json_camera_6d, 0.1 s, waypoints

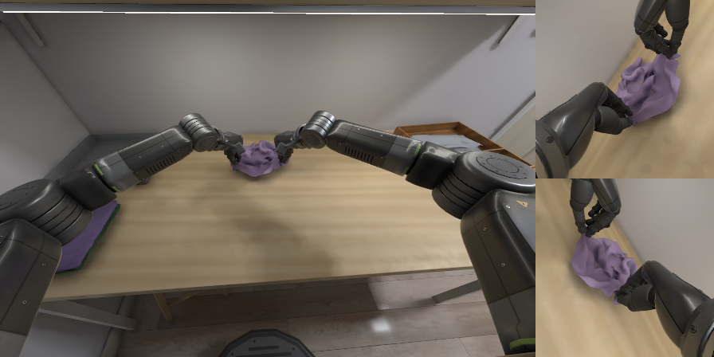R 52 -70 666, -2 59 81, -57 -67 47, 0, tips 14 38 125, 21 45 124, 4 51 126, -12 47 122, -28 49 109. L -112 -67 661, -2 58 81, -43 73 -53, 0, tips 15 -36 125, 22 -50 125, 3 -51 126, -12 -47 122, -28 -49 109. Base. Head -3 36. Camera 496, 1 -69 -72
{"right": {"position": [0.052, -0.070, 0.666], "rotation": [-0.823, 0.452, -0.343, -0.567, -0.673, 0.474], "gripper": 0.000, "thumb": [0.014, 0.038, 0.125], "index": [0.021, 0.045, 0.124], "middle": [0.004, 0.051, 0.126], "ring": [-0.012, 0.047, 0.122], "little": [-0.028, 0.049, 0.109]}, "left": {"position": [-0.112, -0.067, 0.661], "rotation": [0.901, 0.360, -0.241, -0.433, 0.727, -0.533], "gripper": 0.000, "thumb": [0.015, -0.036, 0.125], "index": [0.022, -0.050, 0.125], "middle": [0.003, -0.051, 0.126], "ring": [-0.012, -0.047, 0.122], "little": [-0.028, -0.049, 0.109]}, "base": [0.000, 0.000, 0.000], "head": [-0.053, 0.629]}

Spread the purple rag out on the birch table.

{"right": {"position": [0.053, -0.091, 0.653], "rotation": [-0.831, 0.466, -0.305, -0.556, -0.718, 0.418], "gripper": 0.000, "thumb": [0.016, 0.052, 0.121], "index": [0.020, 0.041, 0.123], "middle": [0.004, 0.045, 0.124], "ring": [-0.012, 0.047, 0.122], "little": [-0.028, 0.049, 0.109]}, "left": {"position": [-0.114, -0.086, 0.647], "rotation": [0.904, 0.378, -0.199, -0.426, 0.768, -0.478], "gripper": 0.000, "thumb": [0.016, -0.051, 0.120], "index": [0.021, -0.042, 0.123], "middle": [0.004, -0.047, 0.124], "ring": [-0.012, -0.047, 0.122], "little": [-0.028, -0.049, 0.109]}, "base": [0.000, 0.000, -0.001], "head": [-0.051, 0.644]}
